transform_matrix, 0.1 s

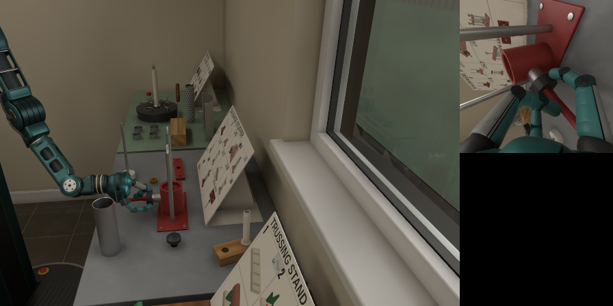R 581 -64 76, 69 46 -55, -69 21 -69, 49, tips 0 29 107, 29 17 152, -30 17 153. Base. Camera 934 -1087 766, -8 89 -45, 100 9 1
matrix: 0.204 -0.693 0.691 0.581 -0.860 0.210 0.464 -0.064 -0.467 -0.690 -0.554 0.076; gripper: 0.049; thumb: 0.000 0.029 0.107; index: 0.029 0.017 0.152; middle: -0.030 0.017 0.153
base: 0.000 0.000 0.000

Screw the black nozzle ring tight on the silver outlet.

matrix: 0.204 -0.694 0.691 0.581 -0.862 0.207 0.462 -0.064 -0.464 -0.690 -0.556 0.076; gripper: 0.034; index: 0.029 0.017 0.151; middle: -0.028 0.017 0.151
